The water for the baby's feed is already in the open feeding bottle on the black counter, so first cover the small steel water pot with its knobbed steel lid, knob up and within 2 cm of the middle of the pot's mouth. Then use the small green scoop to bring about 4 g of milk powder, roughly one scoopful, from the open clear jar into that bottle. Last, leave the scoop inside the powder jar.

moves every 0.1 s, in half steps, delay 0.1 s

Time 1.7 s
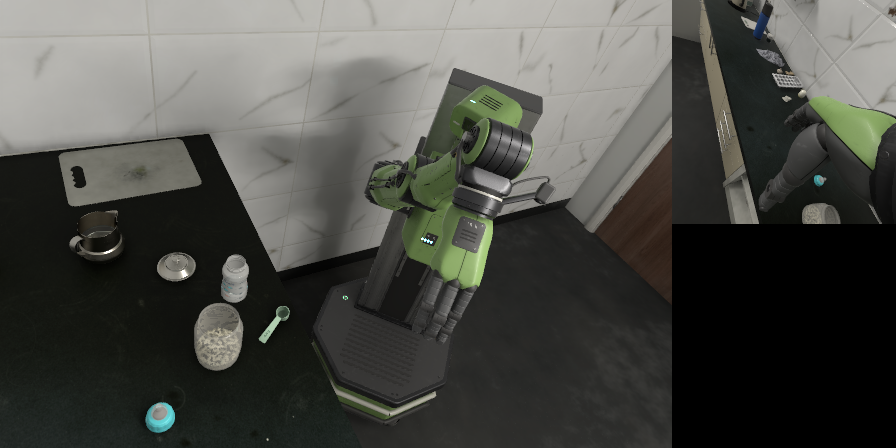C543 R562629352500600500468500405096t515488623i521606624m504606625r487607622e566634425

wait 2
Ri501500500r500489501
Ri502500500m501500500r500458494
Rm502500500r502437467
Rm502500500r503449447
Ri501500500r502477457
Rr501496479
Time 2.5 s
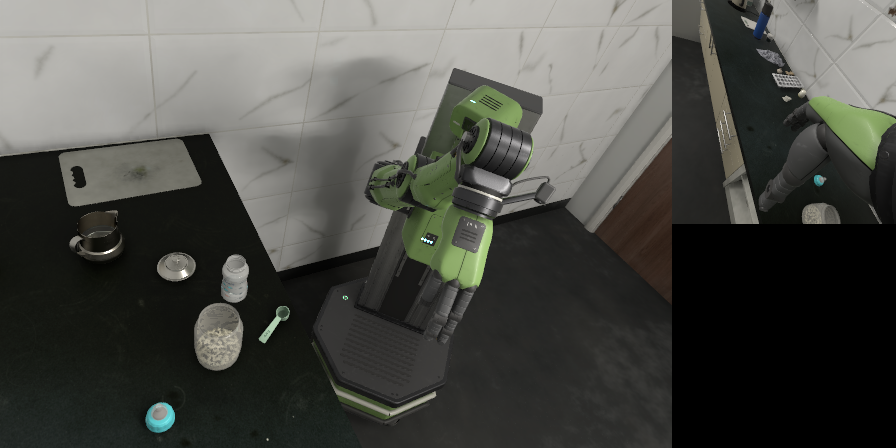C543 R562629352500600500468500405096t515488623i523606624m506606625r489543591e566634425

Rr500499493
Rr500500495
R500498500
R500494500e500494500
R500486500e500488498
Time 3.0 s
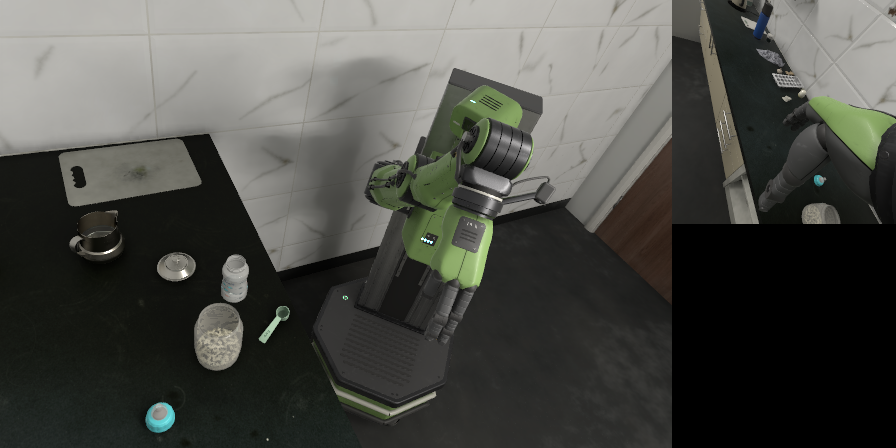C543 R562629352500600500468500405096t515488623i524605624m506606625r490540567e566634425

R500480500e500480498
R500474500e500474500
R500466500e500466500
R500460500e500460500
R500456500e502452504
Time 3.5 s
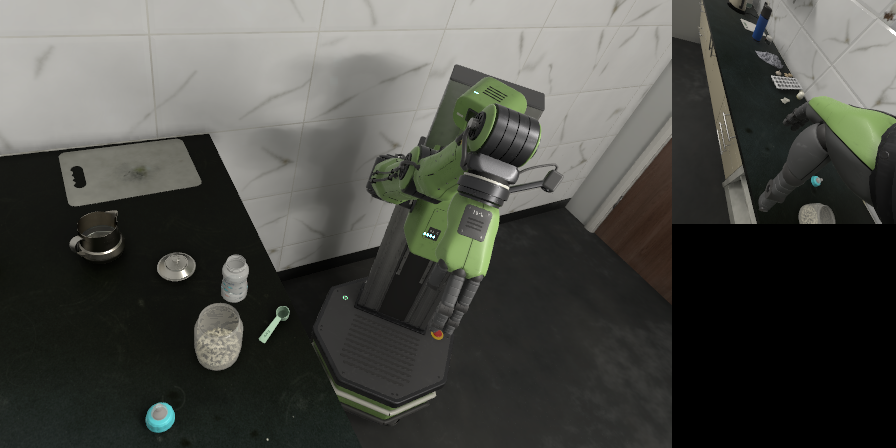C543 R562623352500600500468500405096t515488623i524605624m506606625r490540566e566628425

R500450498e503446510
R502444498e505442512
R502448500e504448506
R500452498e500454502
R500452496e500454502
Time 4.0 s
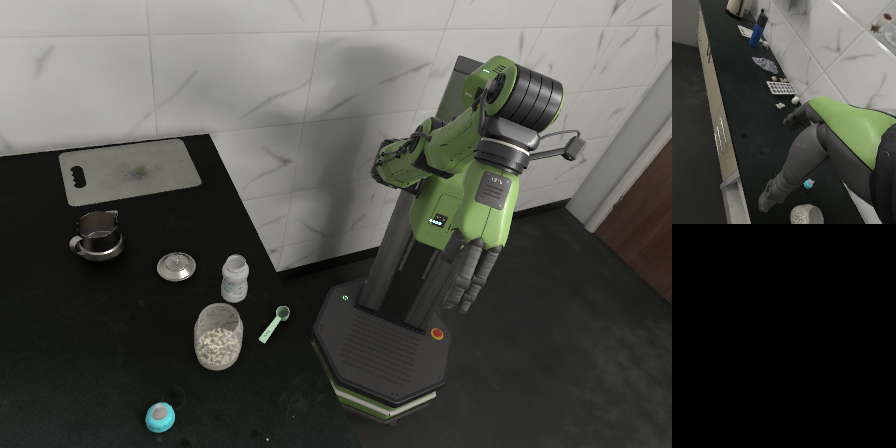C543 R562609353499600499468499405096t515488623i524605624m506606625r490540566e567614427

R500450498e500452502
R500452500e500456502
R500454498e500456500
R500454498e500456500
R500454498e500456500
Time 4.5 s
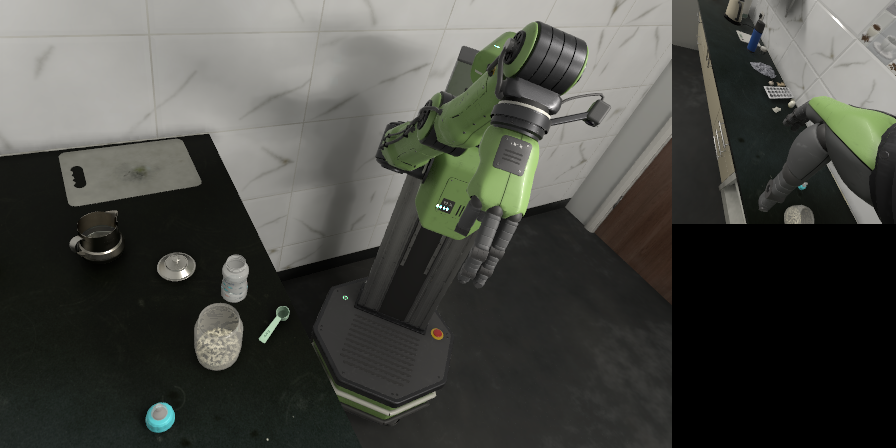C543 R562597353499600499468499405096t515488623i524605624m506606625r490540566e567601427

R500452498e500456502
R500452498e500454502
R500452498e502454502
R500452498e502454502
R500454498e500456500
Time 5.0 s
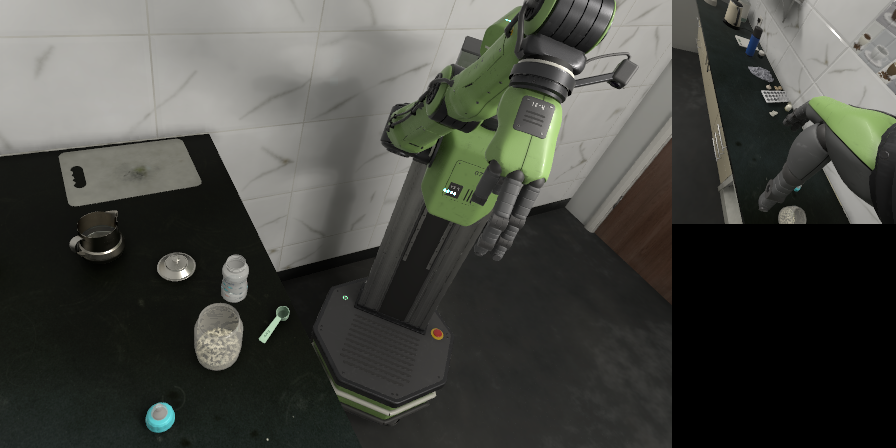C543 R562584352499600499468499405096t515488623i524605624m506606625r490540566e567589427

R500454498e500456500
R500452498e500454502
R500450500e502454502
R500450500e500454502
R500452498e500454502
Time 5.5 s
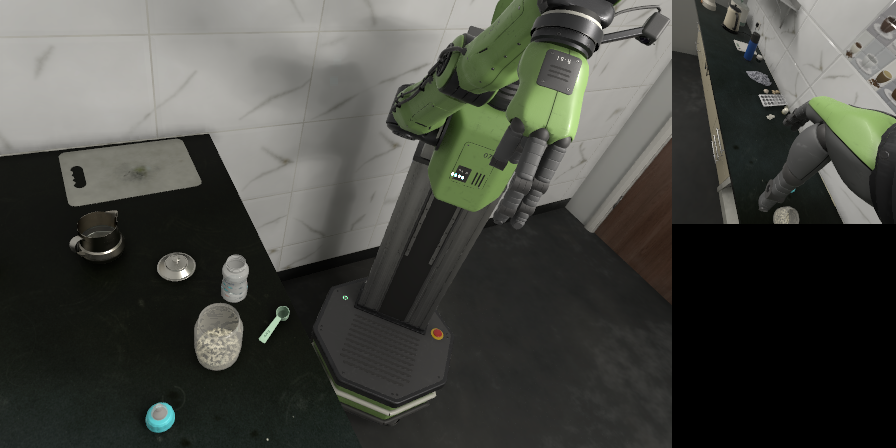C543 R562572352499600499468499405096t515488623i524605624m506606625r490540566e567576427

R500452498e500454502
R502454498e500456500
R502454498e500456500
R500452498e500454502
R500452498e500456500
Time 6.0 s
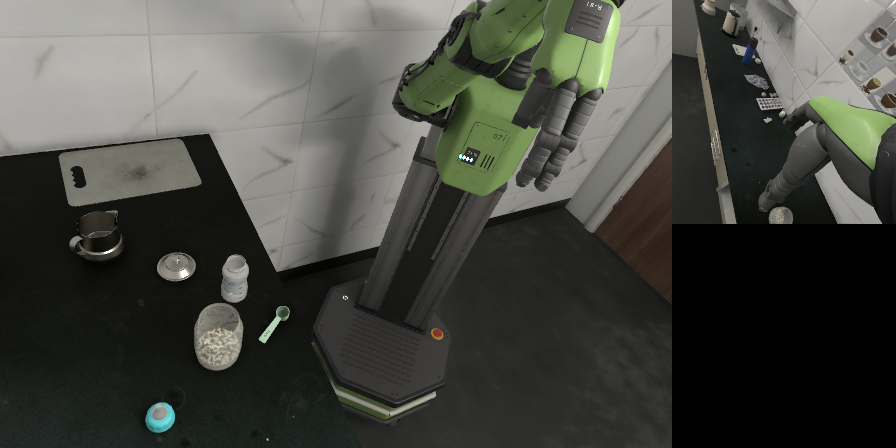C543 R562559352499600499468499405096t515488623i524605624m506606625r490540566e567564427

R500452498e500456500
R500454498e500456500
R500452498e500454502
R500452498e500454502
R500452500e500456500
